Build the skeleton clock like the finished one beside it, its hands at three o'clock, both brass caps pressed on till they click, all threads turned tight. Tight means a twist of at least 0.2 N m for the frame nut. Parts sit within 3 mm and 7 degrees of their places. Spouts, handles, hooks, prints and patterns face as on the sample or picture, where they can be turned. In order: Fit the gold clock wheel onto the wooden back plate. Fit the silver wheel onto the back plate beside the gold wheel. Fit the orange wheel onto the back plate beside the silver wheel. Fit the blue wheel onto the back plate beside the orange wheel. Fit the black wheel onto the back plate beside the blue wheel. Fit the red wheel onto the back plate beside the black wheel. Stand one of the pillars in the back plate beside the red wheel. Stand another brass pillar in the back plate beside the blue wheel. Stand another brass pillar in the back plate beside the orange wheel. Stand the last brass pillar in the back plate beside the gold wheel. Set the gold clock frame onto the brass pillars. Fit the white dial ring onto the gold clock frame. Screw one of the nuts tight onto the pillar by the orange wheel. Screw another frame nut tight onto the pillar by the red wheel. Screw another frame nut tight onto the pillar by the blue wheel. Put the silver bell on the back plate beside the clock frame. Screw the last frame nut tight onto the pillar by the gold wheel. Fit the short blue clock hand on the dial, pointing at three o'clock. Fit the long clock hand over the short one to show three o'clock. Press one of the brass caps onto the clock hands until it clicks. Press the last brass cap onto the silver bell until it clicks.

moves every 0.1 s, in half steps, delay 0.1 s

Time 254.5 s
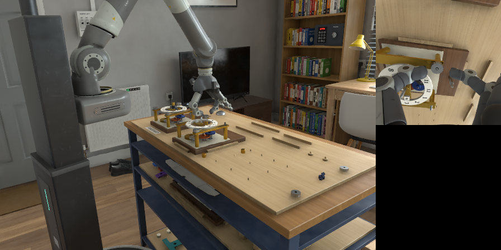C517 R517584569499600500582500558040t500468658i530625657m500531660r470620661e463438537

R529464428
R539482403r500504497
R545500390500498500500r500503497
R546512387r500504496
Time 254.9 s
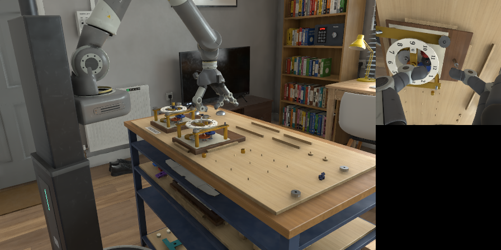C517 R523577554500600500581500558040t500468658i530625657m500531660r470621660e461434528

R546516387r500502498
R546518387r500501499
R545518386499498498500
R545518386
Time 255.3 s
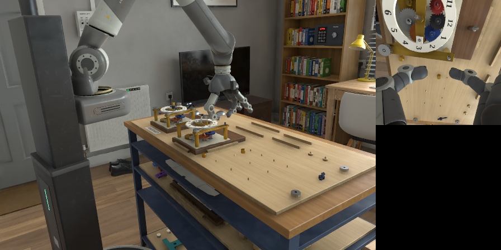C517 R533580529499600501581500559040t500468658i530625657m500531660r470625657e468437519

R545518386
R546518387498498501500
R546516387
R545516386
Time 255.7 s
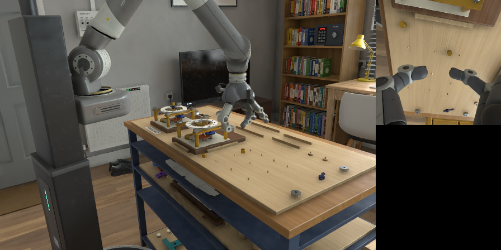C517 R544584501499600500580501560040t500468658i530625657m500531660r470625657e478444505

R543516387
R546518387501498497500
R546518387
R544518388499498498500
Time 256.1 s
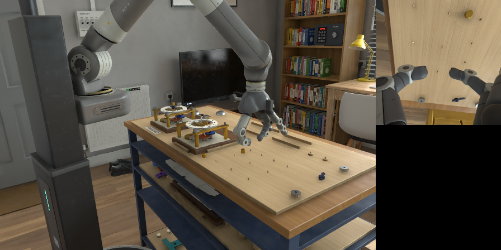C517 R552588478499600501579500561040t500468658i530625657m500531660r470625657e483450495

R544518388
R544518388
R543518394
R538518406499498498500
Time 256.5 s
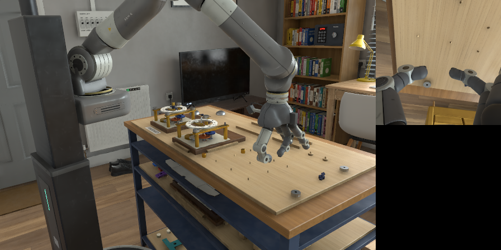C517 R562592454499600501579500562040t500468658i530625657m500531660r470625657e490462482

R530520423
R523522439
R517520459
R509520480
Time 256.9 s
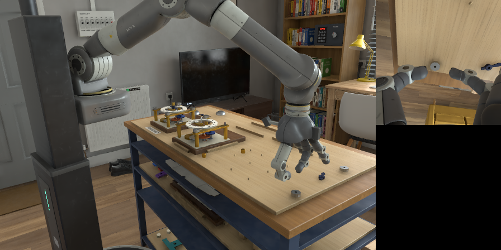C517 R569596436499600501578500563040t500468658i530625657m500531660r470625657e494476473

R503514493
hold
R500500500
hold
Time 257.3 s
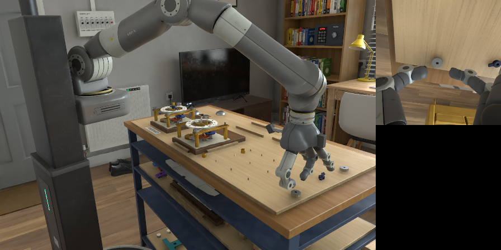C517 R570599433500600500578500563040t500468658i530625657m500531660r470625657e495479471

hold
R498510501t500506500m500495500
R498522501
R500530500m500495500
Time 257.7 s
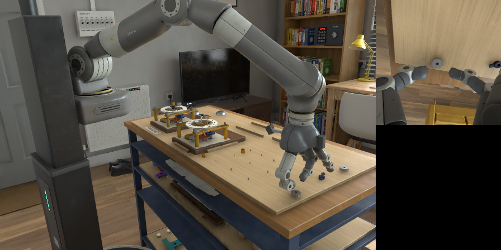C517 R570602433500600500578500562033t500471658i530625657m500527660r470625657e495480471

R502530499m500495500
R498524501t500502500m500495500
R498512501t500502500m500495500
R500504500t500503499m500495499
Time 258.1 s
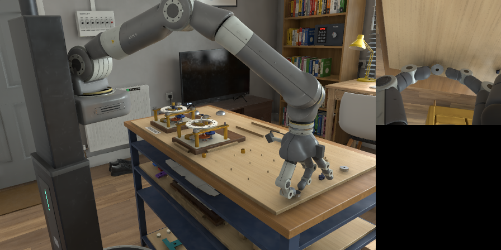C517 R570607433500600500578500562026t500474659i530625657m500523660r470625657e496483470

Rt500504499m500495499
Rt500504500m500495500
Rt500504500m500495500
Rt500504500m500495500
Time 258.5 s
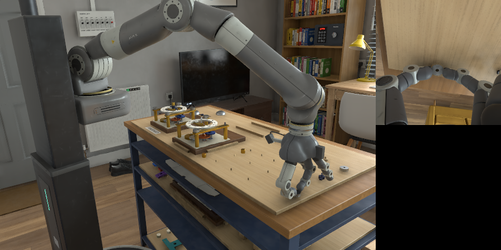C517 R570607433500600500578500563017t500477658i530625657m500517660r470625657e496484470

Rt500501498m500497498r500499501
Rt500504497i500497503m500492495r500494505
Rt500507495i500493506m500487492r500493506
R498498501t500509495i500491508m500486492r500492506
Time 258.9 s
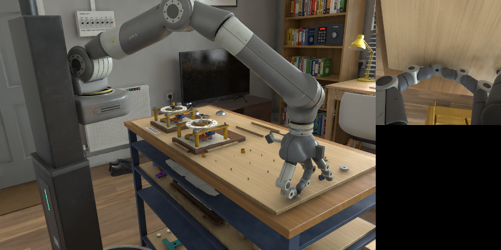C517 R570607433500600500578500563016t500477658i530623658m500517660r470622659e496483470

R499482503t500510495i500492507m500485492r500492506
R498464508500498500500i500492506r500492506
R491446531500490500500i500492505r500492505
R478438560500482500500i500494504r500492505
